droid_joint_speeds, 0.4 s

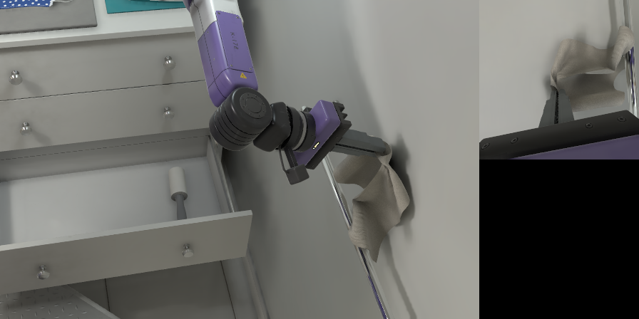R joints 60 99 103 78 146 86 -10, 425 -778 1290, 64 -66 -40, -27 29 -92, 2. Torso joints 583. Camera -413 -937 2180, 58 28 -76, 52 -85 9

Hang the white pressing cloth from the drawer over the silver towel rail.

[0.12, 0.00, 0.37, 0.34, 0.02, 0.22, -0.55, 1.00, -0.003]
